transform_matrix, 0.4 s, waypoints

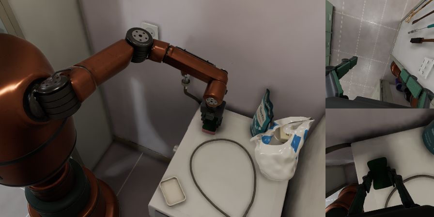R 496 -614 877, 23 1 -97, 5 -100 1, 50. L 484 728 1352, 0 0 -100, 0 -100 0, 138. Camera -310 -763 1944, 57 28 -77, 44 -90 -1
right matrix: 0.971 0.055 0.231 0.496 0.054 -0.998 0.007 -0.614 0.231 0.006 -0.973 0.877; gripper: 0.050
left matrix: 1.000 0.000 0.000 0.484 0.000 -1.000 -0.001 0.728 0.000 0.001 -1.000 1.352; gripper: 0.138

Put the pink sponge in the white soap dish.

right matrix: 0.972 0.065 0.226 0.484 0.063 -0.998 0.016 -0.585 0.227 -0.001 -0.974 0.901; gripper: 0.049
